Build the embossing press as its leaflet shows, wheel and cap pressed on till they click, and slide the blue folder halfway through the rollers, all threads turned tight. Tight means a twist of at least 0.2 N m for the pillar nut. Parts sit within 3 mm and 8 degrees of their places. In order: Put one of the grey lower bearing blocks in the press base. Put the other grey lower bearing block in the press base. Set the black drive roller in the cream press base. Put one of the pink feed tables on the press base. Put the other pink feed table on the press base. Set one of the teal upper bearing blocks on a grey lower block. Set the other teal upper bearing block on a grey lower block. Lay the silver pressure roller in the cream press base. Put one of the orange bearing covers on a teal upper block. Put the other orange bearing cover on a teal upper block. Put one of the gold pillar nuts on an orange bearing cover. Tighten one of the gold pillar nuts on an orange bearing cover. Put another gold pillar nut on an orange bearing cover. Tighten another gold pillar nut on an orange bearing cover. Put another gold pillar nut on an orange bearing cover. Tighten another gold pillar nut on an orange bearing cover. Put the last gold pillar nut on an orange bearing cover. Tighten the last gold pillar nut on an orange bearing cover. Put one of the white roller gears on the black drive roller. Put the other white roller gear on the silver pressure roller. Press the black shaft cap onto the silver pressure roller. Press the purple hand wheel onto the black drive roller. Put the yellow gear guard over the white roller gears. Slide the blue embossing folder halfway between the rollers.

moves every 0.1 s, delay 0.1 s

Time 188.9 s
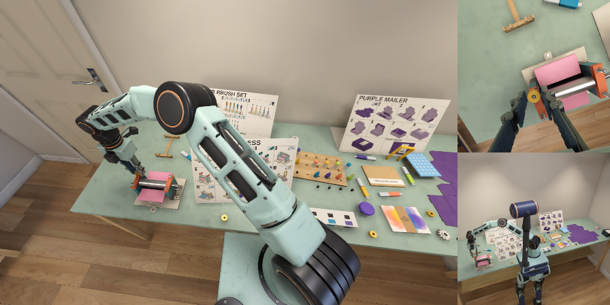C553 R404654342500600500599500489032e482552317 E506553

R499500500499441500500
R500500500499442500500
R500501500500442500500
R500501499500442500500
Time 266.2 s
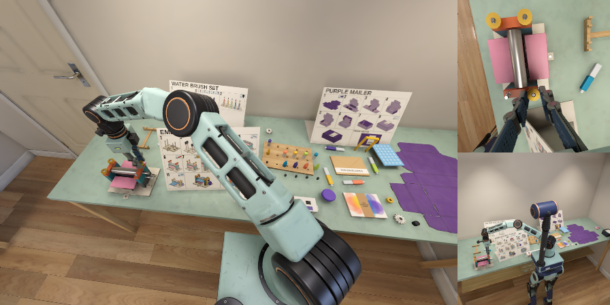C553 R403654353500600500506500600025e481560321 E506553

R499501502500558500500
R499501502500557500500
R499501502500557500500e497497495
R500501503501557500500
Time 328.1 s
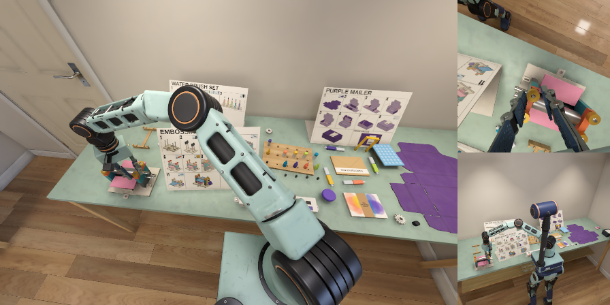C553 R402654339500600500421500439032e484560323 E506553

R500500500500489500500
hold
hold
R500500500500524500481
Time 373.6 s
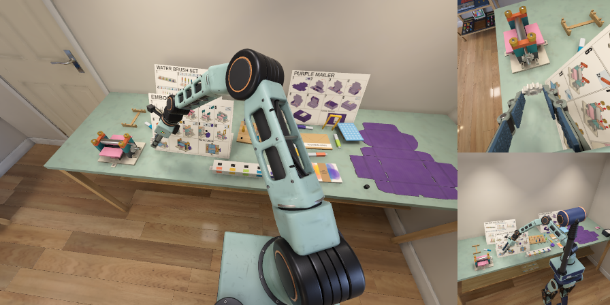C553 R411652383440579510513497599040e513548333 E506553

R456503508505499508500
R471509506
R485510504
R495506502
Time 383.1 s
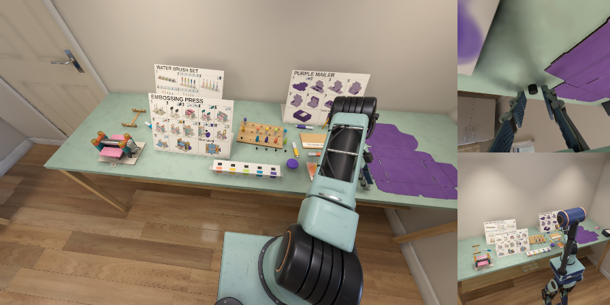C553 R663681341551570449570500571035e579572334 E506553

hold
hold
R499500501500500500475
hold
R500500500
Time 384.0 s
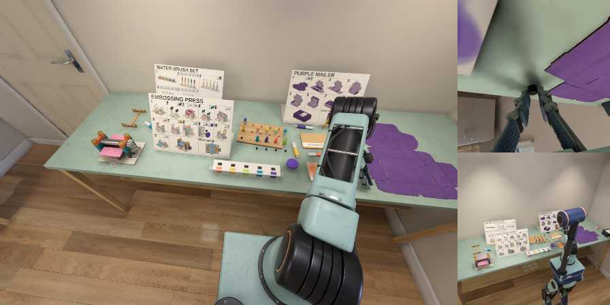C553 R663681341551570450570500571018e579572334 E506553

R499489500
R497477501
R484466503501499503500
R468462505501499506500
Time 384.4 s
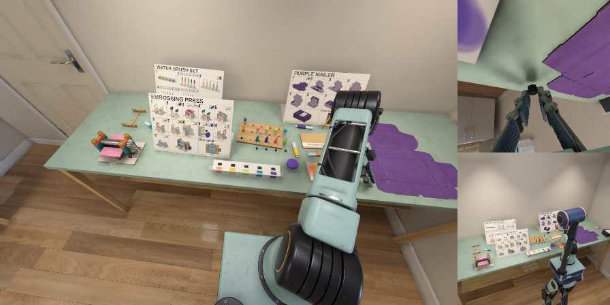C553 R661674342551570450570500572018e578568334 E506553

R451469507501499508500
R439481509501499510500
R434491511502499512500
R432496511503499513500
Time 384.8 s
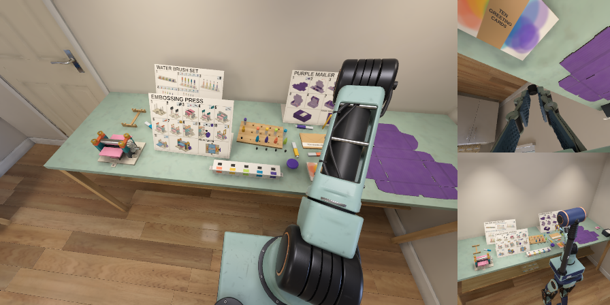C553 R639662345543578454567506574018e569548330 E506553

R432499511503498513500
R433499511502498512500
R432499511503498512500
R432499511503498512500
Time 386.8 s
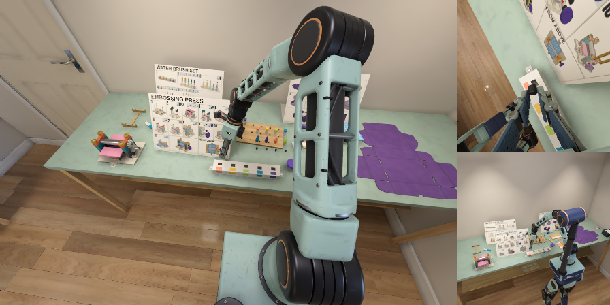C553 R487658369472595486531523592018e539530325 E506553

R433498512507497511500
R433498512507497511500
R432498512507497511500
R432498512507497511500
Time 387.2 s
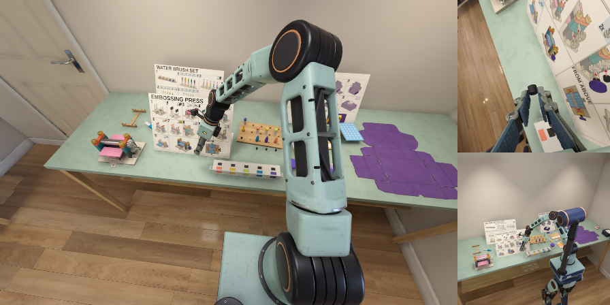C553 R461657373460591492523519595018e534534328 E506553

R433498512507498511500
R433499512508498510500
R434499512508498510500
R434498512508498510500
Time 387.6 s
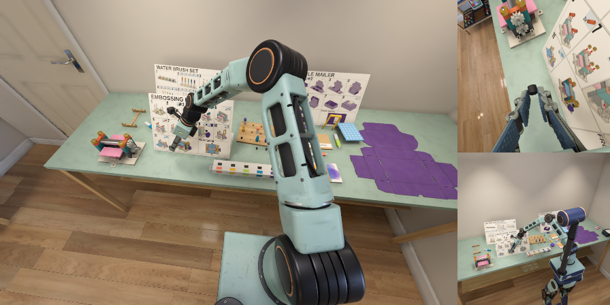C553 R432656378447585499517512598018e525543333 E506553

R435498512508498510500
R436499511508498510500
R442500510507498509500
R450501509506499507500
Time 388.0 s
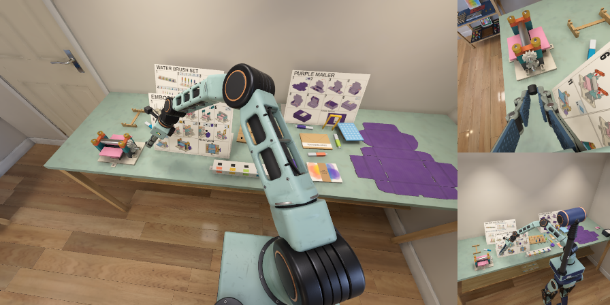C553 R404656382435576505512504599018e513555336 E506553

R464506506504500505500
R478511503
R491509502501500501500
R498504502501500500500
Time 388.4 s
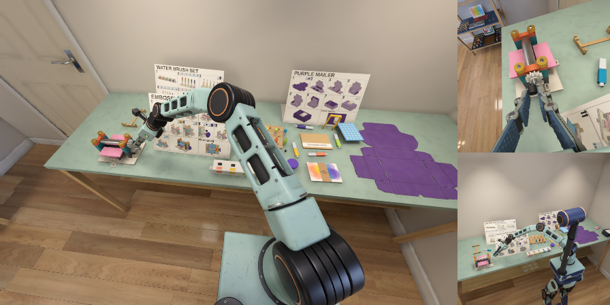C553 R390658384431572508511501599018e503566336 E506553

R501500501
hold
hold
hold
R500506502
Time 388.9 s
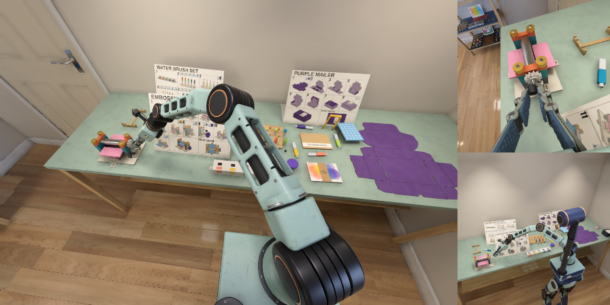C553 R390659385431572508511500599018e502567336 E506553

R499511504499500501500
R496511504
R495508503
R496504501
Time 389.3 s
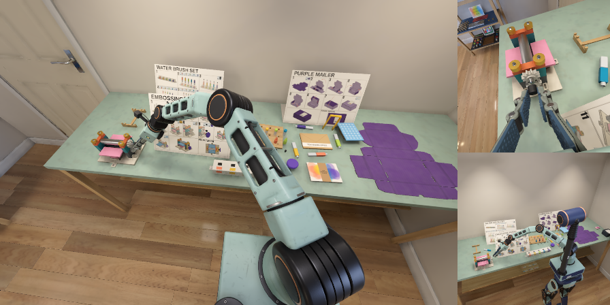C553 R389662386431572507511501599018e502571336 E506553

hold
hold
hold
R500500500500499500500
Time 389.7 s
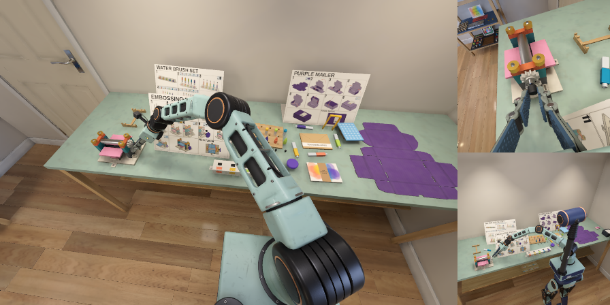C553 R388663386431572507511501599018e501572336 E506553

R499500500
R498500501
R498500500
hold
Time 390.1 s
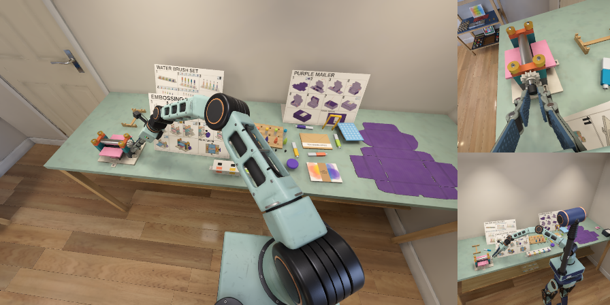C553 R387663386431572507510501599018e500573336 E506553

R498500500
R495500501
R494500501
R494500500
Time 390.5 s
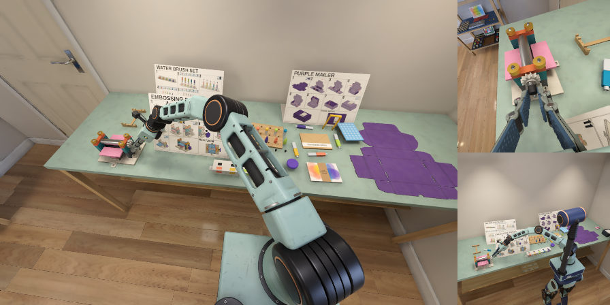C553 R386663387431572507511501599018e499574336 E506553

R494500500
R494500500
R493500501
R492500501
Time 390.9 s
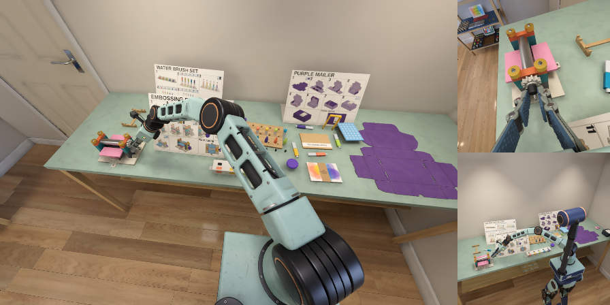C553 R384663387431572507511501599018e497575335 E506553

hold
R493501500
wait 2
R497501500
R501501499
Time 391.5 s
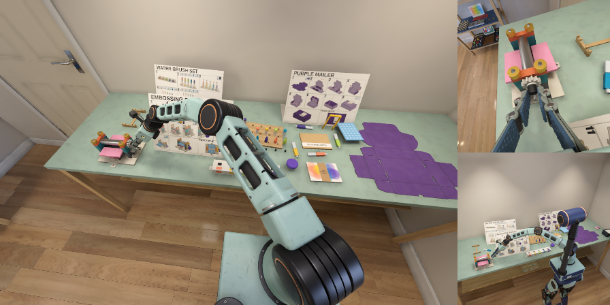C553 R384663387431572507511501599018e496576335 E506553

hold
R501501499
hold
hold
R501501499500500500511
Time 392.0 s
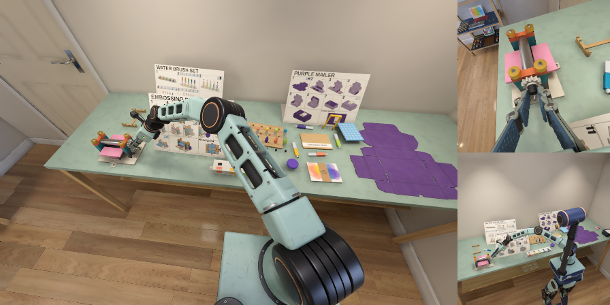C553 R384663387430571507511501599018e497575335 E506553

hold
R501500500
hold
hold
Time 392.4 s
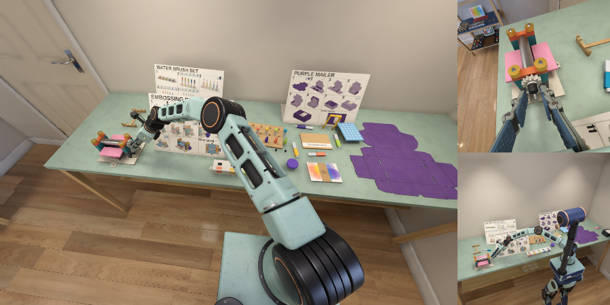C553 R385663387430571507511501599029e498575335 E506553

hold
R507491499500500500540
R517483498499501500540
R529477497494508500540
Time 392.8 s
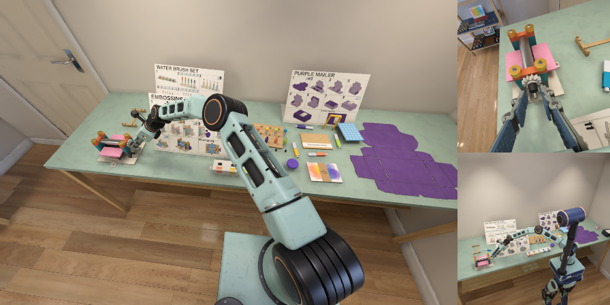C553 R387661386430571507511501599031e499573336 E506553

R539479495489515500538
R548486493485521500500
R554495491483524500500
R556500491482526501500
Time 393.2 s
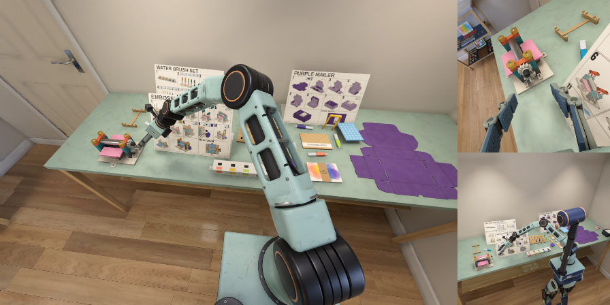C553 R405653384433573512535517592073e512555336 E506553

R556501491482527502500
R556501491482527502500
R555500491483526503500
R555500491483526504500
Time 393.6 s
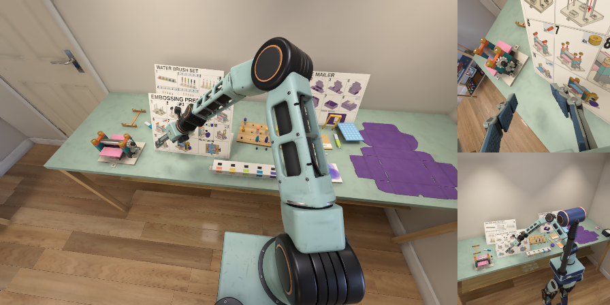C553 R429653380437575520567540563073e527542333 E506553

R557501490483526504500
R556501490484527505500
R555501490485527505500
R555501491485527506500
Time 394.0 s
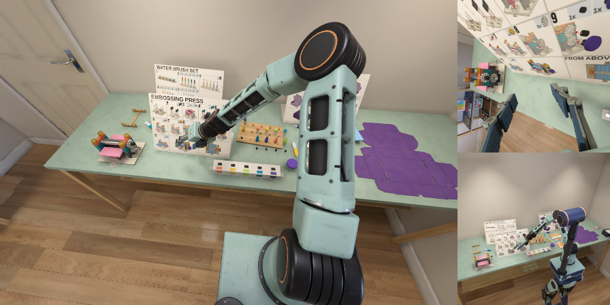C553 R457653375442576528581557514073e551536328 E506553

R555501491485526507500e551500486
R556501491485527507500e554503483
R556500491486527508500e555505478
R554500490487526509500
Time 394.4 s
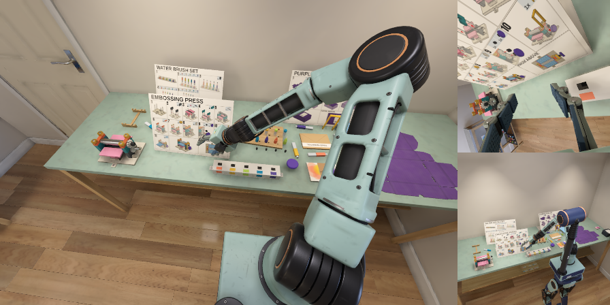C553 R478653372445577533573563474073e569536323 E506553

R554501490487527509500
R554501491488527509500
R554501491488526510500
R555500490488527511500
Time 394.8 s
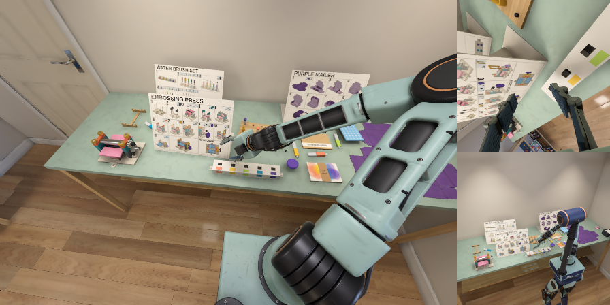C553 R503653368450576541545563437073e592539309 E506553

R554500491489527511500
R554501491490526512500
R555501491490526512500e527505452
R555500491490526513500
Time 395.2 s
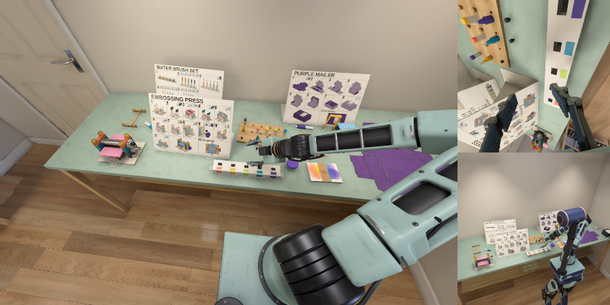C553 R527653364454575547503555416073e608542290 E506553

R555500491490527513500
R555500491491527514500
R555500491491526514500
R556501491491526515500
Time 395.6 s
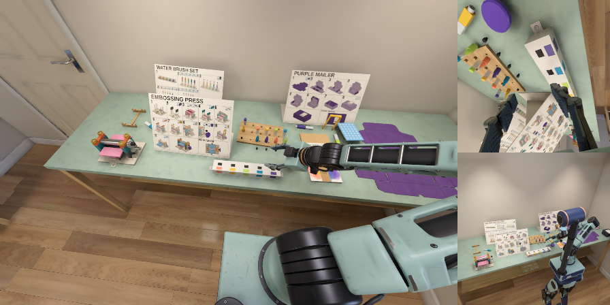C553 R552653360459573554459538417073e614541270 E506553

R555502491492526516500
R556504491493526516500
R554508491493525515500
R545521493494520513500
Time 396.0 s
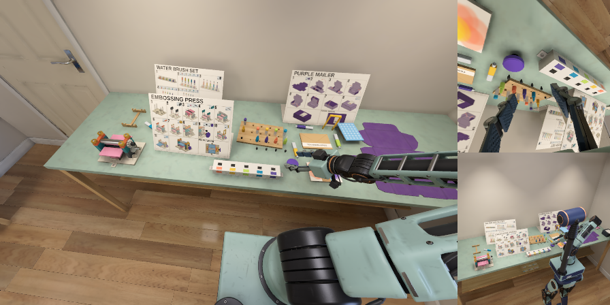C553 R576654356463571561423514438073e609533264 E506553

R532532496496515510500
R515531502498508505500
R501522507499502501500
R496512506
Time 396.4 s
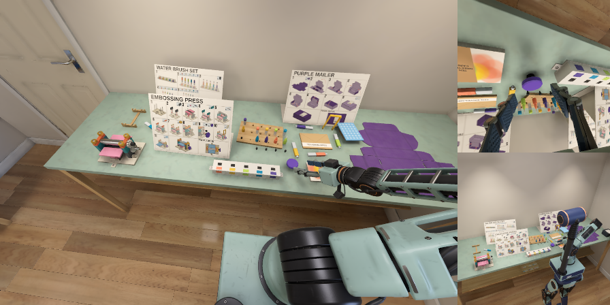C553 R587666356465569564412500452073e615542264 E506553

hold
hold
hold
R498504508500501500500
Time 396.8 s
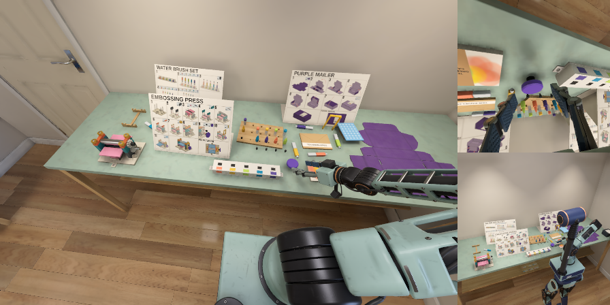C553 R587668357466570563412500452073e617546265 E506553

R496509517500502500500
R493515520
R491519520
R492517516
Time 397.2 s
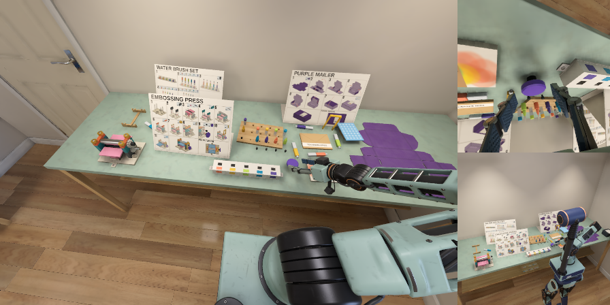C553 R584673364467570564411500454073e621553266 E506553

R495512511
R498505505
hold
R500500500
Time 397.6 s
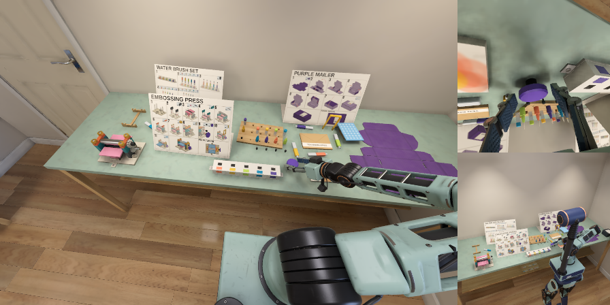C553 R582677368467569564411500454073e624564266 E506553

hold
R500500500500500500475
hold
hold
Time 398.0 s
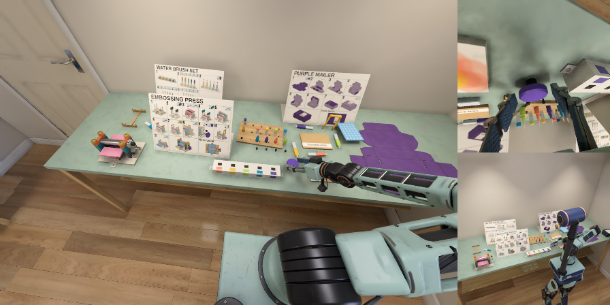C553 R582677368467570564411500454071e625565265 E506553

hold
hold
hold
R500498500
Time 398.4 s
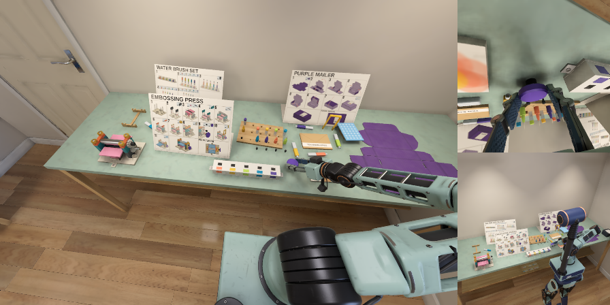C553 R582677368467570564411500454056e625565265 E506553

R500489500
R497478500501499499500
R484468502502492494500
R470464503504485490500
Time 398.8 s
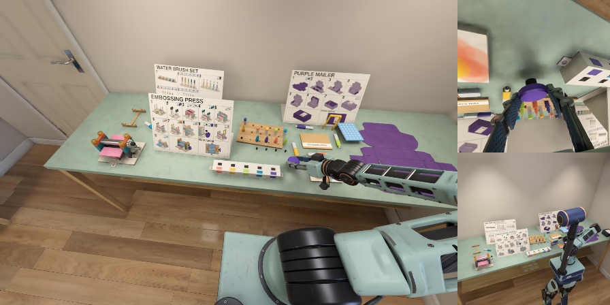C553 R581670368467570564412502452056e623559265 E506553

R458472505506479486500
R452484504507476484500
R450491505508475484500
R450495505509475485500
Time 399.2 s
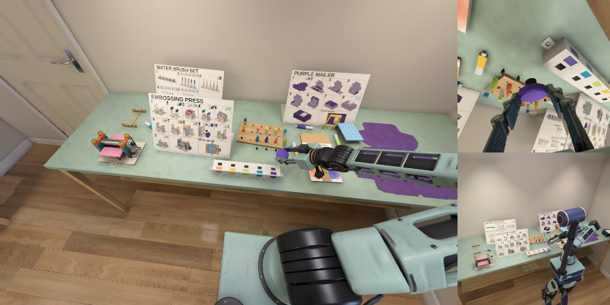C553 R562660370463572559435526428056e619551269 E506553

R449498505509474485500
R451499505509474485500e493505533
R450499505509474486500
R450498505510474486500
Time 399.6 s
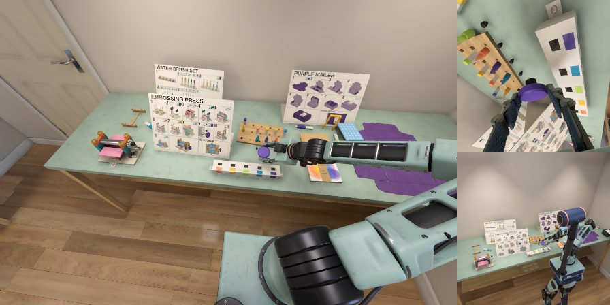C553 R540659372458573554476548416056e618555280 E506553

R451498505510475486500
R451499504510475487500
R450499505511474487500
R451499505512474487500e468492539
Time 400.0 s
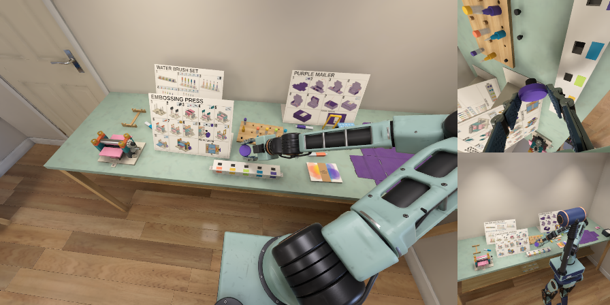C553 R518658374454575548520561424056e610553298 E506553

R450499505512474488500e465490537
R450498505512473489500e460489535
R450498505512473489500e457488532
R451498505512474489500e455489528
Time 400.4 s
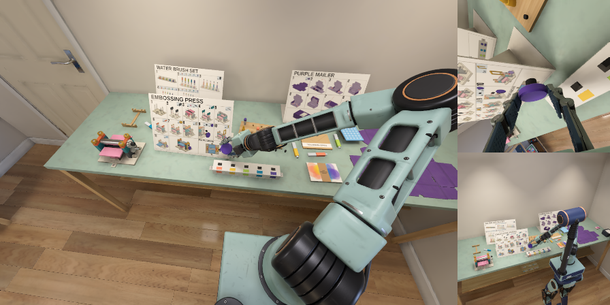C553 R496658376449575542557566452056e594549315 E506553

R450498505513474489500
R450498505514474490500
R450498505514474491500
R451499505514474492500
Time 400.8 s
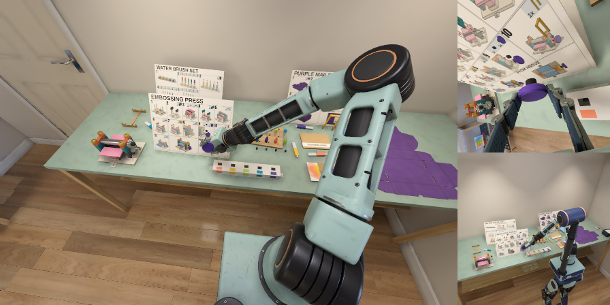C553 R473658378445575536579561494056e573544326 E506553

R451499505515474492500
R451498505515474492500
R450498504515474492500
R450498504516475493500
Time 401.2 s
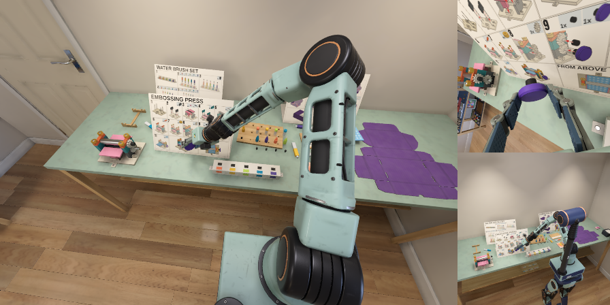C553 R451657380441575530579547539056e551542332 E506553

R449498505516474494500
R450498505516474494500
R450498505517475495500
R450499504518475496500
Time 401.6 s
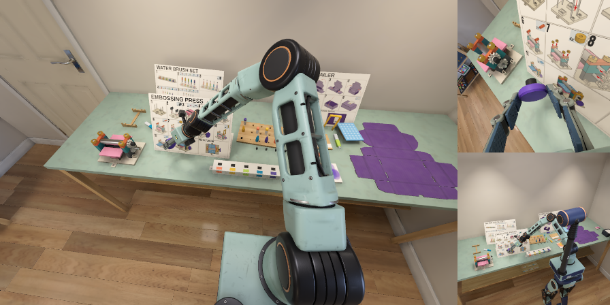C553 R429657381437574524559526576056e532544334 E506553

R450499505518475496500
R452499505517476496500
R454500504516478497500
R458501504515481498500
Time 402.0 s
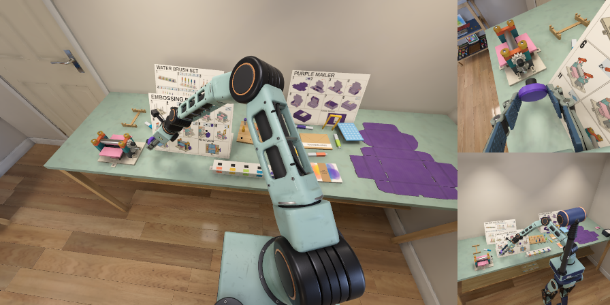C553 R407656383434573518526500596056e516551335 E506553

R470506504509488500500
R481510503503496500500
R492507502501500501500
hold
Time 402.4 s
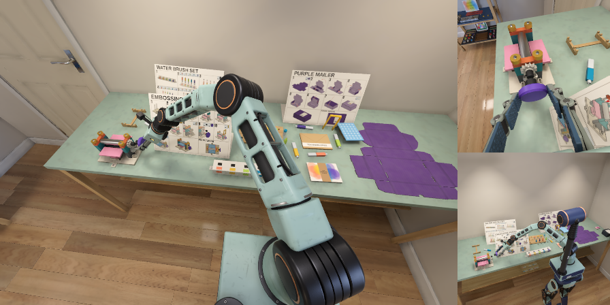C553 R395660385432572516511489599056e507561336 E506553

R501499501
hold
R500502500
R500509500
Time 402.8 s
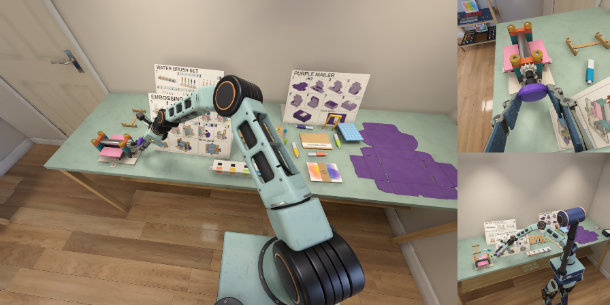C553 R395660385432571516512489599056e507562336 E506553

R500516501499499500500
R499523501
R499524501
R496520500
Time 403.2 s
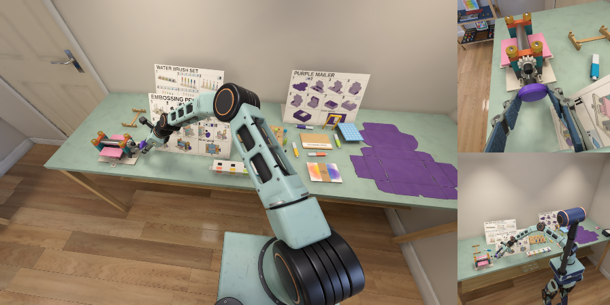C553 R395668385432571515511490599056e506567337 E506553

R495515501500500500500
R496508500
R499502500
hold
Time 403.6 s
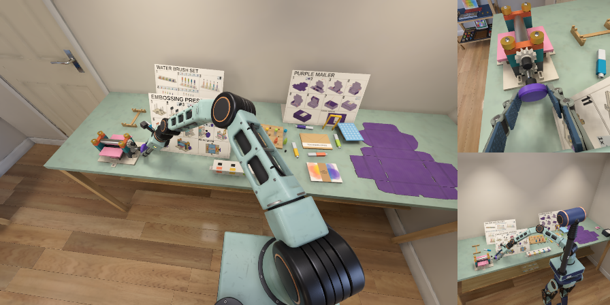C553 R393673386431571515511490599056e504574338 E506553

hold
hold
R499500500499500501500
R498500500
hold
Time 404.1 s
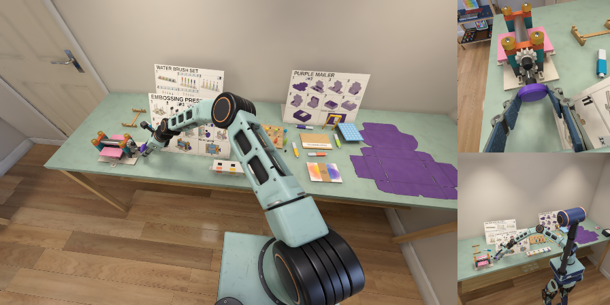C553 R393673386431571514511491599056e505574338 E506553

R499499500
R497499500
R495500500
R494500500
